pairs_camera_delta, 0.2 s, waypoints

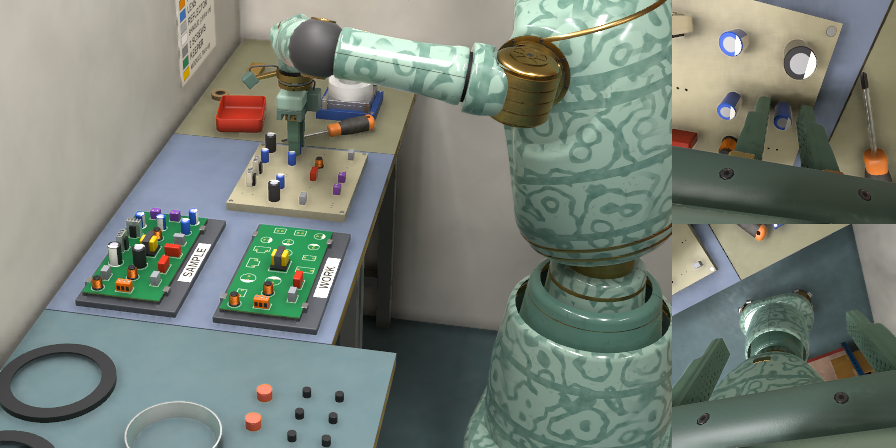R 167 -453 2064, -1 86 51, 39 -46 80, 110. L -74 -149 2100, -1 86 50, 20 -49 85, 26. Base. Camera 953, 1 -86 -51

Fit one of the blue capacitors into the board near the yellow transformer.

R: position x=+0 y=+0 z=+0 | L: position x=+1 y=+0 z=-1 rotation rx=-0.1 ry=-0.2 rz=+0.4 grip=-26 | base forward=+0 left=+0 turn_left=+0.0
